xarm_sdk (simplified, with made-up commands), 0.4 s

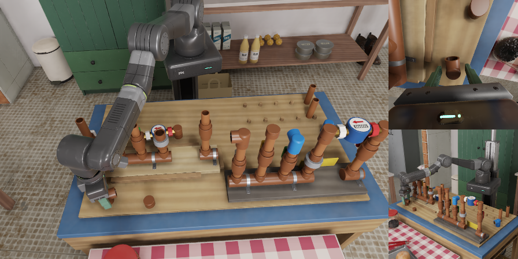R 710 -427 47, 0 0 -100, 99 11 0, 57. Base. Camera 1144 -236 763, -65 14 -75, 25 97 -3
arm.set_servo_cartesian([710.3, -426.7, 46.6, -179.8, -0.1, 96.0])
arm.set_gripper_position(443)
base.move(0.0, 0.0, 0.0)

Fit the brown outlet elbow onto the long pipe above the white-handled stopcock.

arm.set_servo_cartesian([710.0, -427.0, 43.7, -179.9, -0.1, 96.3])
